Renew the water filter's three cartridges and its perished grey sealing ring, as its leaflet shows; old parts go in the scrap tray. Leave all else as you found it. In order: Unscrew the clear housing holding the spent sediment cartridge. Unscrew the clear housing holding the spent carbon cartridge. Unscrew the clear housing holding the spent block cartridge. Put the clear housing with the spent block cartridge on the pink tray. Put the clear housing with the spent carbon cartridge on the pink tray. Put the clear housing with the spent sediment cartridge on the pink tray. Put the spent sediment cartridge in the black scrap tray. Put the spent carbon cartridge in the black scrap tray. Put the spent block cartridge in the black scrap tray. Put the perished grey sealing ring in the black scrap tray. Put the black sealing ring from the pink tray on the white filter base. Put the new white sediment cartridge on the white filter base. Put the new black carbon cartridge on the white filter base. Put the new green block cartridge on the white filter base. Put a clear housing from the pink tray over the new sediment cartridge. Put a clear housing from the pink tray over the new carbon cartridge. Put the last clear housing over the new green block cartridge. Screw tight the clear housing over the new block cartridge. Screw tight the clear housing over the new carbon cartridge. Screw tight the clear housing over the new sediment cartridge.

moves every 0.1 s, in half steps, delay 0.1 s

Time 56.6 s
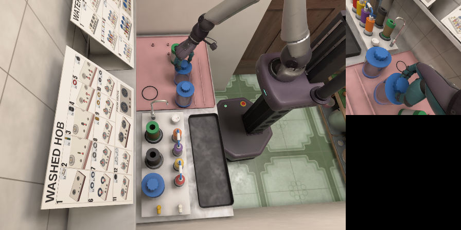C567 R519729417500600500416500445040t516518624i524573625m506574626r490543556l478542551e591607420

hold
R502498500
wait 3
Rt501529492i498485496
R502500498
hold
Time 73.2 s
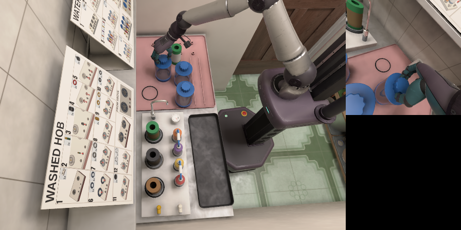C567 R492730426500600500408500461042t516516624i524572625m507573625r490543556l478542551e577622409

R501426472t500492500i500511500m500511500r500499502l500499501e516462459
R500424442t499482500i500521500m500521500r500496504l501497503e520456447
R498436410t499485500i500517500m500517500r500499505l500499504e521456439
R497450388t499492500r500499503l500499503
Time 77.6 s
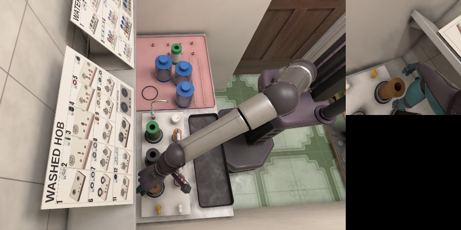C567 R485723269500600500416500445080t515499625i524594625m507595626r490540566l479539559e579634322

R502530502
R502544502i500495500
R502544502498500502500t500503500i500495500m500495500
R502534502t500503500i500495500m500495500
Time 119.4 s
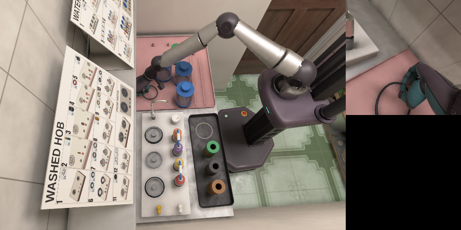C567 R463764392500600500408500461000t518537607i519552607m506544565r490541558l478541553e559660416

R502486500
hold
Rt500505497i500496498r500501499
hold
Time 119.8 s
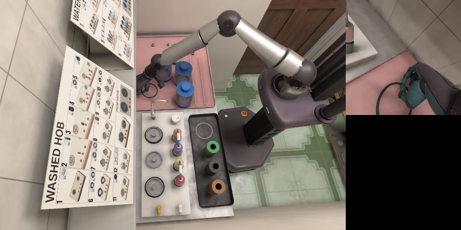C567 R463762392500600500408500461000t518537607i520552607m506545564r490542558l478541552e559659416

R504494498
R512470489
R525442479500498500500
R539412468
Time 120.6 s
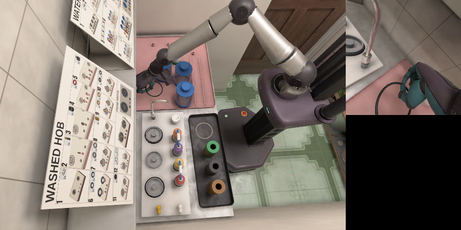C567 R472742385500600499408499460000t517537607i519552607m506545564r490542557l478542552e565641414

R550384454498498498500
R550384452
R550386448
R549392438
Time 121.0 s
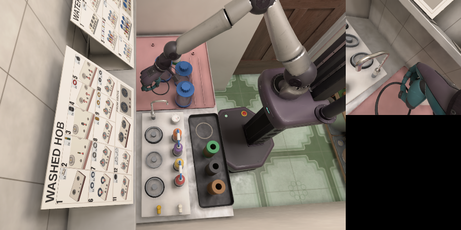C567 R480723377500600499409499459000t517537607i519552607m506545564r490542557l478542552e575624409

R547400426498500500500
R540418408498502500500
R534438393498506500500
R525466379498508500500
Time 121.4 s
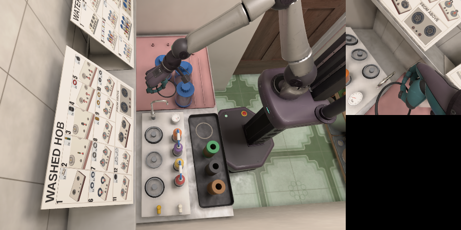C567 R488705361500600498408499461000t517537607i519552607m506545564r490542557l478542552e586609397

R515488375498510502500
R503512372496508504500
R493528376496508504500
R483548383
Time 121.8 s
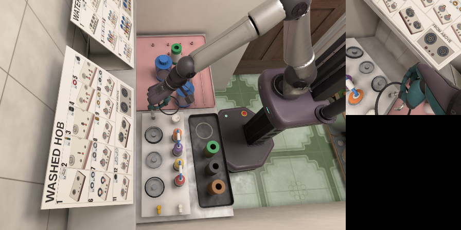C567 R489705342499600496406497465000t517537607i519552607m506545564r490542557l478542552e586607385

R475560389498504504500
R468572397498500504500
R466578403498500506500
R464582406498498506500
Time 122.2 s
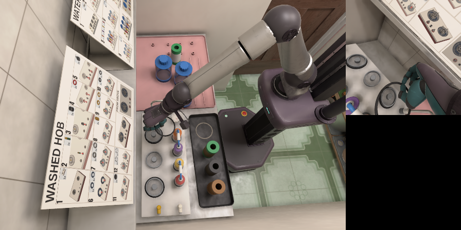C567 R484718321497600494406495467000t517537607i519552607m506545564r490542557l478542552e575614365

R466584409498498506500
R466588411496498504500
R469592415496498504500
R475596427498498504500
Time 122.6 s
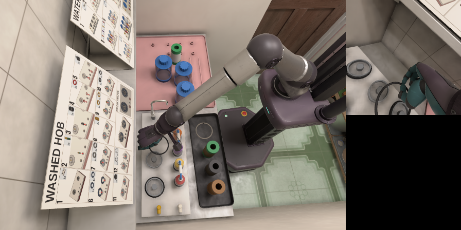C567 R478733305495600493406493466000t517537607i519552607m506545564r490542557l478542552e566627351

R482598443498498504500
R489590468
R496574488
R500544498
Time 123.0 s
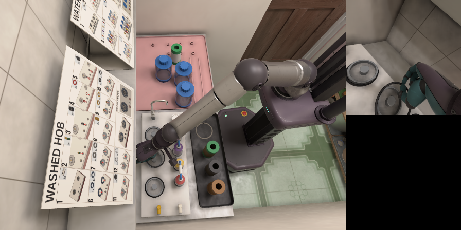C567 R475748297494599492407491465000t517537607i519552607m506545564r490542557l478542552e561640343

hold
hold
hold
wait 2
R502498504
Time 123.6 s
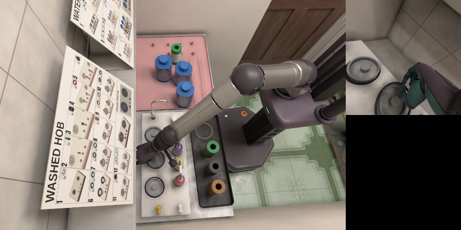C567 R475751297494599492407491465000t517537607i519552607m506545564r490542557l478542552e561641342

R502498506
hold
hold
hold
R502504502500496498500
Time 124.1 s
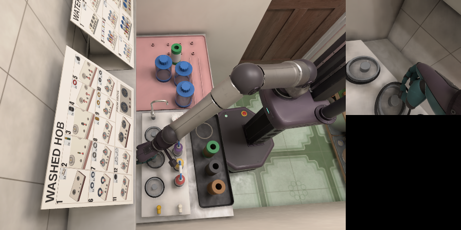C567 R475751297494599492407491465000t517537607i519552607m506545564r490542557l478542552e561641342

R502508500498492494500
R500510500498488492500
R498508500496488492500
R498510500
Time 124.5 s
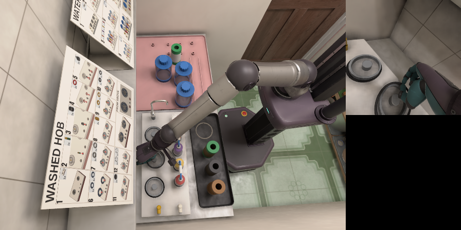C567 R475753297498600491409494460000t517537607i519552607m506545564r490542557l478542552e557644349

R496512500
R496510498
R494506498
R494502500t501505497i501497499
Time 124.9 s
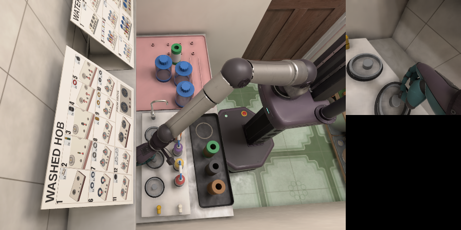C567 R474755297499600490409495458000t517537607i519552607m506545564r490542557l478542552e555647351

R494498500
hold
hold
hold
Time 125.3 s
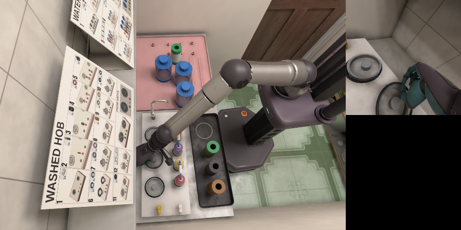C567 R473755296499600490409495458000t518538607i520552608m506545564r490542557l478542552e555647351

Rt500504498i500498499
R502496502t500501499i500499499
R502494502t500499500i500501500
R502492502t500496500i500503500
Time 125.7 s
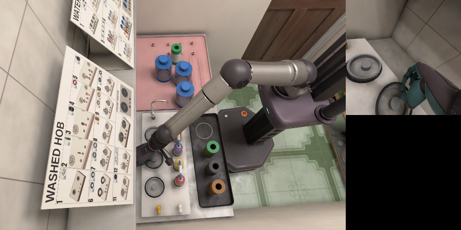C567 R473755296499600490409495458000t518537607i520552607m506545564r490542557l478542552e555647351

R502484502t500494501i500506500
R504474502t500493501i499510500m500499504r500499504l500499502
R512458506t500497499m500499507l501497503
R522448511t500499499i499505500m500499507l500499503
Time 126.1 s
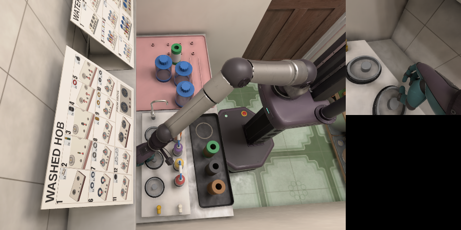C567 R473752296499600490409495458006t518531607i519560607m506544566r490542559l478541553e555646351

R520458511i499501500m500500506r500498504
Rl500500502
Rr500499503
R502496502m500500501r500500502
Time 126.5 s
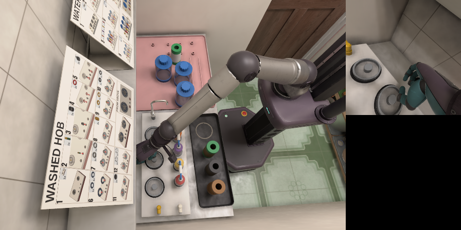C567 R476746297499600490409495459007t518531606i518563607m506544573r490539563l478540556e558639352

Rl500500502
R502496502r500501502
hold
Rl501500501
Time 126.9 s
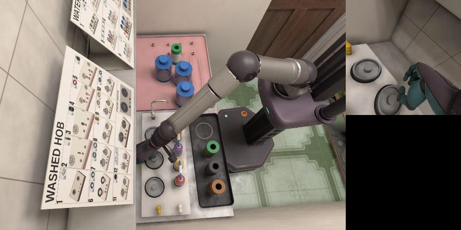C567 R476746297499600490409495459007t518531606i518563607m506543574r490540566l478539558e558639352

Rt500497504i499503505m500500504
Rt500486514i499517515m499504521
Rt501473518i501532518m498525543
Rt499464512i503537510m499555545l500500501
Rt499471503i505525501m501553528
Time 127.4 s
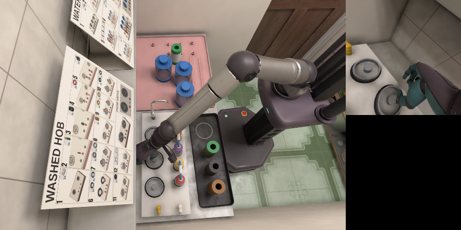C567 R476746297499600490409495458045t518512623i517588626m504555608r490541566l479539559e558639352

Rt497483499i506511498m502536508
Rt498492499m501517500
hold
hold
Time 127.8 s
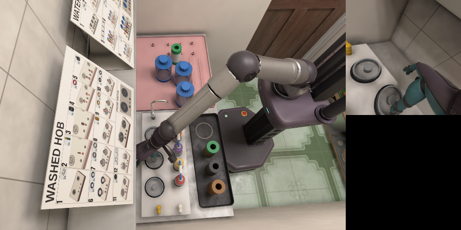C567 R476746297499600490409495458096t515488623i524605625m506604625r490541566l479539560e558639352

hold
R493488532506498502500t500510501i500494501m500494500
R485476561512498506500i500489501m500488500
R476464595518498509500t500509501i500494500
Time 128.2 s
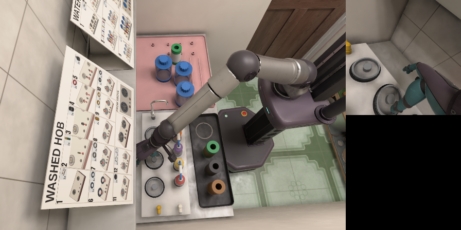C567 R475745300499600492409495458094t515493624i524602625m506603625r490541566l479539560e558639353

R475460609520498511500t500504500i500496500m500495500
R469460619522498511500t500505501
R465464621524498511500t500501500i500498500m501500500
R459468622524500511500
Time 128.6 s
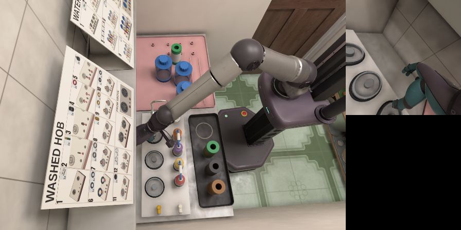C567 R469738321491599505410495456079t515501625i524595625m506595625r490541566l479539560e560632360

R457472622524498511500i500499500
R461474624524496511500
R469476629524494511500
R481472629521492513500
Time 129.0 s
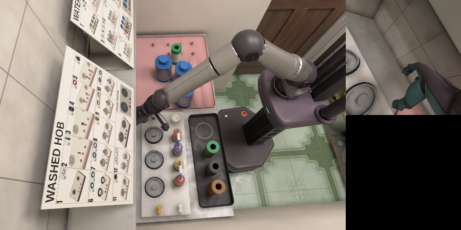C567 R462734340486597517411495454080t516499624i524594625m507595625r490541566l479539560e560631365

R493470630519488513500
R503470630519486513500
R509472630519486515500
R509476630521488515500
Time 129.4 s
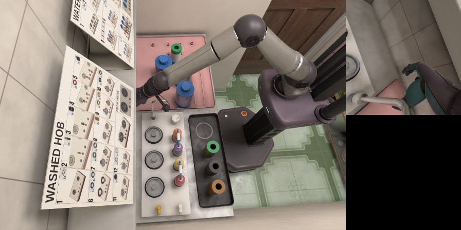C567 R460729365476593529416494447080t515499624i524594625m507595625r490541566l479539560e563627381

R505484630523490515500
R493494630523494515500
R479504629523496513500
R465512625525500513500
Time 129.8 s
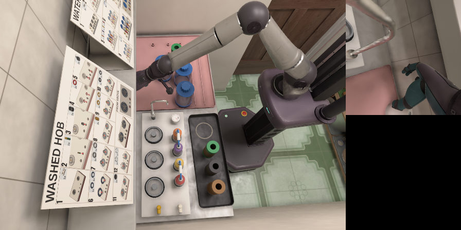C567 R460727385467586538419494442080t515499624i524594625m507595625r490541566l479539560e565625388

R453516620526504511500
R445522614526506511500
R442522608526508511500
R448520592522506509500
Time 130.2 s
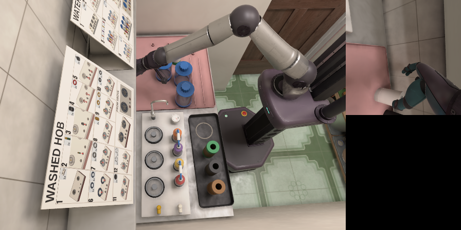C567 R451730406463578551418498443080t515499624i524594625m507595625r490541566l479539560e561632392

R461514572518504507500
R478508545
R491504522506502504500
hold
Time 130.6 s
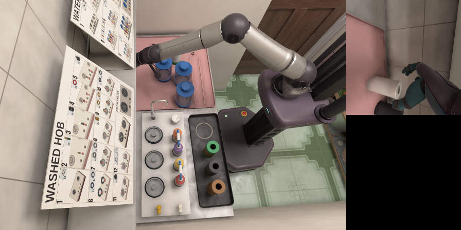C567 R444732418461571559416500445080t515499624i524594625m507595625r490541566l479539560e556641392

hold
R502498500500500500500
hold
hold
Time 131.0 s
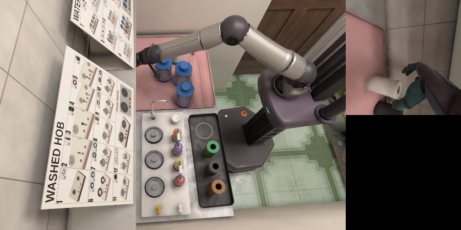C567 R444733418461571559416500445080t515499624i524594625m507595625r490541566l479539560e556641391

hold
R492514512t500506500i500495500m499495500
R483530527
R476542539t499506500m500495500
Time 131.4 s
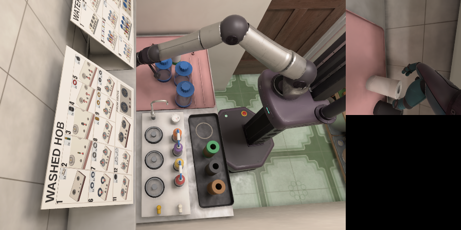C567 R443735420461571559416500445073t516503624i524590625m506591625r490541566l479539560e555644393

R476540539t499506500i500495500m500495500
R483530531t500506500i500495500m500495500
R489522524t500505500i500495500m500495500
R493512514t500505500i500495500m500495500
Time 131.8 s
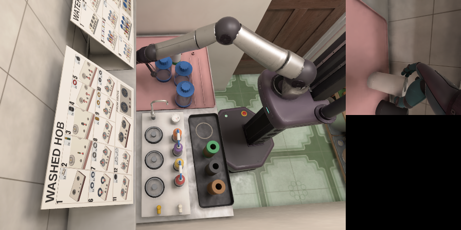C567 R439741426462571559416500445061t515510624i524585625m506586625r490541566l479539560e554653401

R498506506t500505500i500495500m500495500
R500502502i500495500m500495500
Rt500499500i500501500m500495500
R502500502i500501500m500495500
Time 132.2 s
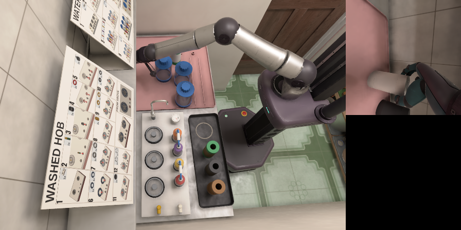C567 R438742427461571559416500445054t515512624i524582626m506581625r490541566l479539560e554654402

R502500502t501505500i500497500m500498500
Rt501518498i499491499m500494498r500500497l500500498
R502498500t502529495i499486498m500490497
R502488500t502530494i499486498m500487496r500500497l501500497
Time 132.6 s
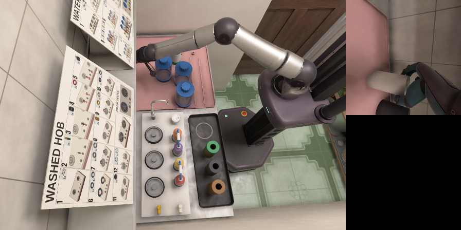C567 R438742427461571559416500445051t514513624i524581625m506579625r490541564l479539558e554655402

R502476500t503530494i499484498m500486497r500500497
R502464498m499485497r500500497l501501498
R502462498r500500497l500500498
R502472498r500500497l500500498
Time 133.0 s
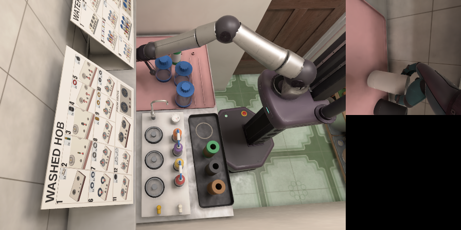C567 R438738427461571559416500445050t515514624i524580625m506578625r490540561l479540556e555653403

hold
Rt502530493m500487496r500501497l500501498
hold
hold
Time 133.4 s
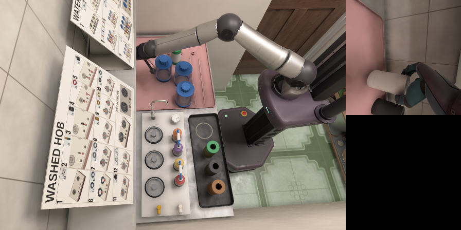C567 R438736427461571559416500445050t515514624i524580625m506578625r490541558l479540553e555651404

Rr499501498l500501498
hold
R504498496
hold
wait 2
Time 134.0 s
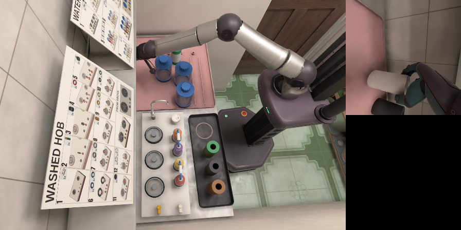C567 R439736427461571559416500445050t515514624i524580625m506578625r490542556l478541551e555651403

R527486477
R554472456500498500500
R581456435500496500500
R595450428500496500500
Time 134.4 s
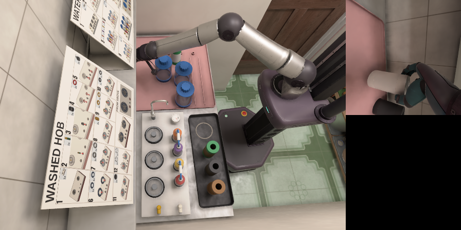C567 R442735424461571559417500445050t515514624i524580625m506578625r490542556l478541551e556645398

R601446422500496500500
R603446420500496500500
R605444420500496500500
R605446420500496498500
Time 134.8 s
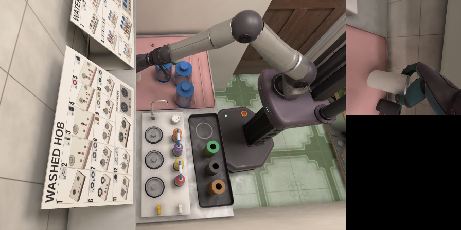C567 R458726411459570558418499442050t515514624i524580625m506578625r490542556l478541551e563627381

R607448420500496498500
R609450422500496498500
R611450425500496498500
R611450425500494498500
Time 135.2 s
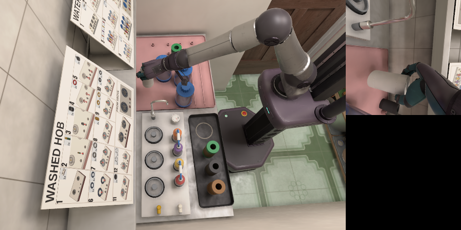C567 R476717397457570556420499440050t515514624i524580625m506578625r490542556l478541551e576614368

R609450424
R607452422500494500500
R604450416
R598450412500494498500
